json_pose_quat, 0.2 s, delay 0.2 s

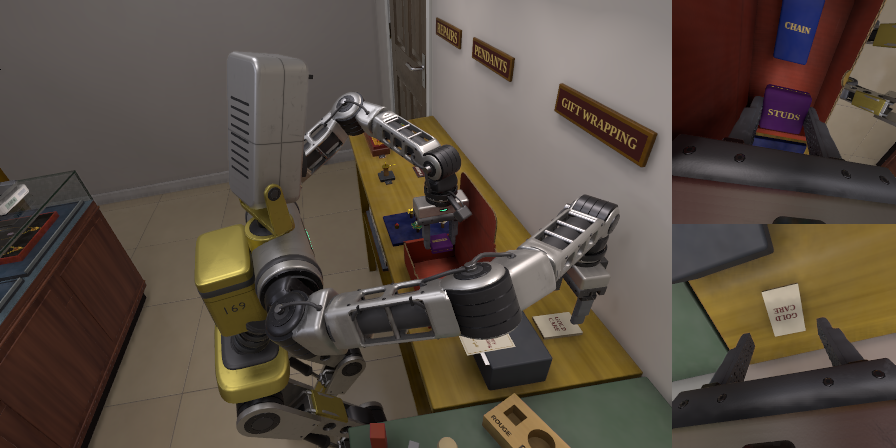R 561 -258 83, 0 0 -100, 21 98 0, 76. L 409 -24 114, 0 0 -100, -99 17 0, 48. Base. Camera 71 -664 728, 13 79 -60, 95 -26 -14
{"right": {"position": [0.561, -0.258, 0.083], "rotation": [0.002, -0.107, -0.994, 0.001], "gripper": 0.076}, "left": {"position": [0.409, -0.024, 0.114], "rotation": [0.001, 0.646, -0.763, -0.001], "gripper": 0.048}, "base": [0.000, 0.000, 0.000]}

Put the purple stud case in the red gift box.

{"right": {"position": [0.561, -0.258, 0.084]}, "left": {"position": [0.410, -0.023, 0.097], "rotation": [0.001, 0.645, -0.764, 0.000], "gripper": 0.038}}
